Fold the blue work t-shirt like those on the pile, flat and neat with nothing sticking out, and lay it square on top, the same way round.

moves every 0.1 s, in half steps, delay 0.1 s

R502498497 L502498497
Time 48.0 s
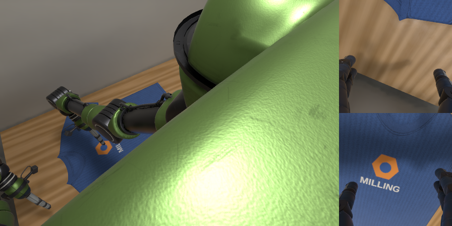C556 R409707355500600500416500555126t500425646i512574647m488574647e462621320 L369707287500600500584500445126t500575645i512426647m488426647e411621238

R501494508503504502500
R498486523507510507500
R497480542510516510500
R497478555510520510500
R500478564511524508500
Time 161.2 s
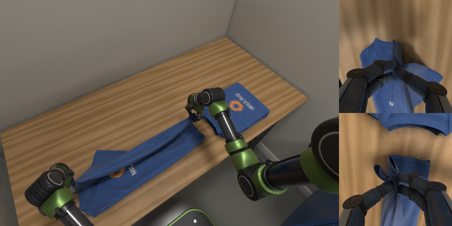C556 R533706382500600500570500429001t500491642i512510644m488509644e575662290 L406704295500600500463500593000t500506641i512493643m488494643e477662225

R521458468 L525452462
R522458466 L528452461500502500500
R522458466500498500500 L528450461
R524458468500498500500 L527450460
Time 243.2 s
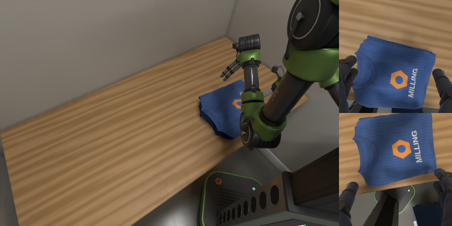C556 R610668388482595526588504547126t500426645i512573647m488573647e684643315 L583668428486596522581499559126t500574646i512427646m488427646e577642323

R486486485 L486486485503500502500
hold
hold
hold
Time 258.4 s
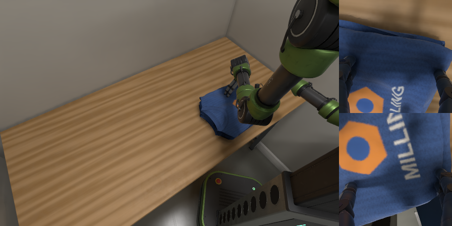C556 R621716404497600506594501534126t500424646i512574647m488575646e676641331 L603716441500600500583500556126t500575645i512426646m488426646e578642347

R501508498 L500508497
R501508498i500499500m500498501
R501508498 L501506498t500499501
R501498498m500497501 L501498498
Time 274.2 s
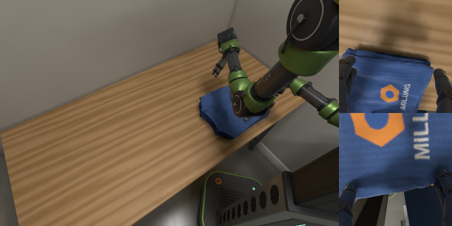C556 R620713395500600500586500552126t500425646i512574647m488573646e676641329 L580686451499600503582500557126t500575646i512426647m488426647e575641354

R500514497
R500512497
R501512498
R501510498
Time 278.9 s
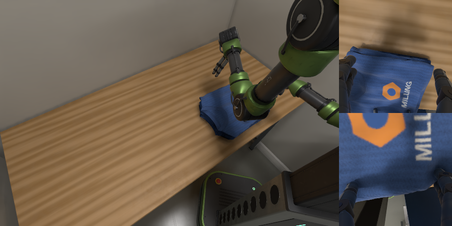C556 R620714395500600500586500552126t500427646i512572648m488574647e676641329 L579682449497600505582500557126t500575646i512426647m488426647e575642351

R501456498 L498474476505500504500
R501452498 L498472476505500504500
R500448497t500499500 L499474474505498504500
R498446496502500501500 L499474474506498505500
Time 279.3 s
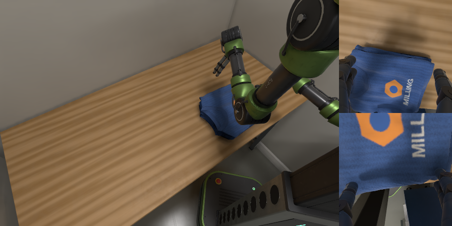C556 R620707395500600500586500552126t500425646i512573647m488574647e677641328 L578678445495600508582500557126t500575646i512426647m488426647e576642346

R495444494505500504500 L498476472506498505500
R491442489506500505500 L498476472506500505500
R488438486508502506500 L498476472506500505500
R485436484510502507500 L498476472506500505500
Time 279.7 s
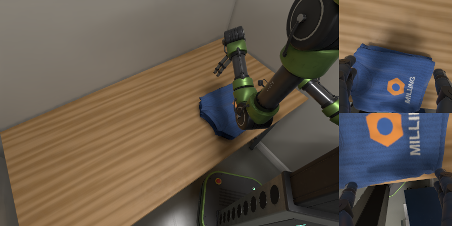C556 R619698394498600502586501552126t500424646i512573647m488574647e678642326 L578674441492599512581499558126t500575646i512426647m488426647e576643341

R481436481513502509500 L498476472506498505500
R480436480515504511500 L498478472506498505500
R478436479515504511500 L499480474506498505500
R476434478516504512500 L499480474505500504500
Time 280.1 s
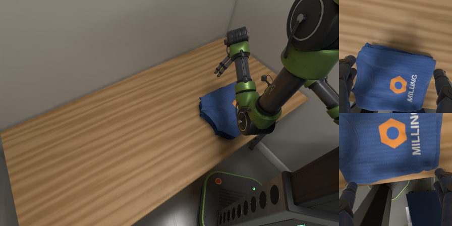C556 R616687392493599509586501551126t500425646i512573647m488574647e680642322 L577671437490598515581499559126t500575646i512426647m488426647e577643336

R476438478516504512500 L500482476505500504500
R476440478516504512500 L500484476505500504500
R476444478515502511500 L499486477505498504500
R478446479515502511500 L498486479505498504500
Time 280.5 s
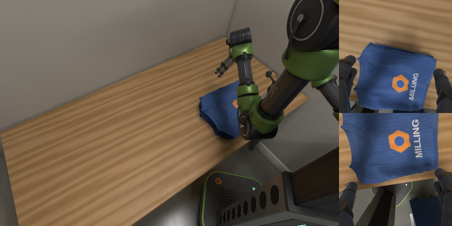C556 R612677389487597518587502549126t500425646i512573647m488574647e682643318 L577668433488598518581499559126t500575646i512426647m488426647e577643332

R480450480512502511500 L500488480505500504500
R483458483510504510500 L500490483503500502500
R488472489507502507500 L501494488
R495484494
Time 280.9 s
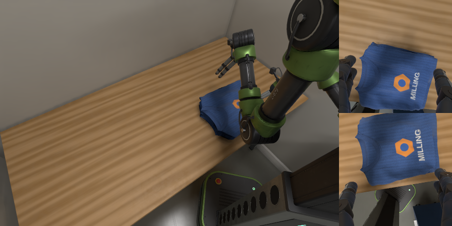C556 R608668386482595526588504547126t500425646i512573647m488574647e684643315 L577666430486597521581499559126t500575646i512426647m488426647e577643328

hold
R500498497
L500498497
hold
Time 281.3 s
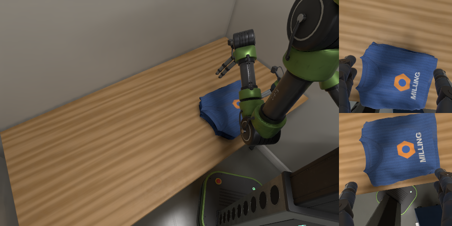C556 R607666385480594527588505547126t500425646i512573647m488574647e684643314 L577666430485597521580499559126t500575646i512426647m488426647e577643327

hold
hold
L501498496
hold
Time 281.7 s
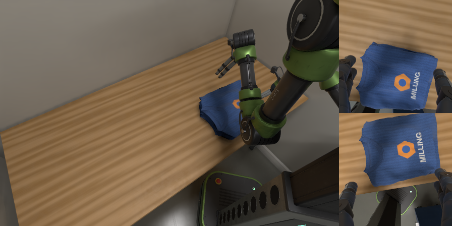C556 R607666385480594527588505547126t500425646i512573647m488574647e684643314 L577665430485597521580499559126t500575646i512426647m488426647e577643327

hold
hold
hold
hold
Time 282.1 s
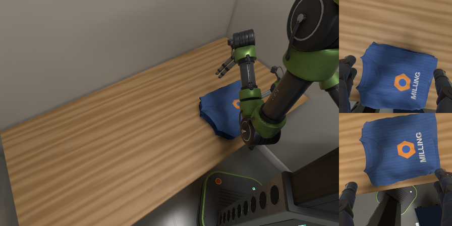C556 R607666385480594527588505547126t500425646i512573647m488574647e684643314 L577665429485597521580499559126t500575646i512426647m488426647e577642327

done
